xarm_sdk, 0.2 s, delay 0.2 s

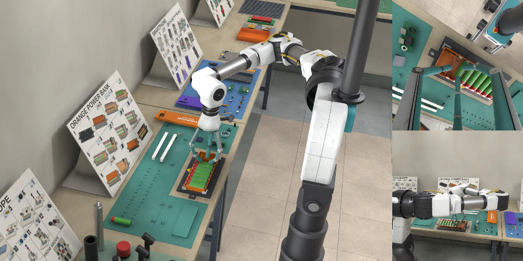R 402 -238 37, 1 1 -100, -2 100 1, 30, tips 0 -23 199, 19 10 197, -17 10 198. Base. Camera 65 1356 1227, 19 -81 -55, -96 -27 6
arm.set_servo_cartesian([402.2, -238.3, 37.5, 179.5, 0.4, -178.9])
arm.set_gripper_position(145)
arm.move_thumb(0.0, -23.1, 199.5)
arm.move_index(18.7, 10.1, 197.4)
arm.move_middle(-16.7, 10.2, 197.6)
base.move(0.0, 0.0, 0.0)

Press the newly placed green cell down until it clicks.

arm.set_servo_cartesian([402.1, -240.0, 34.3, 179.9, 0.2, -178.9])
arm.set_gripper_position(213)
arm.move_thumb(0.0, -25.1, 199.5)
arm.move_index(24.8, 15.1, 201.3)
arm.move_middle(-27.7, 15.2, 201.5)
base.move(0.0, -0.1, 0.0)
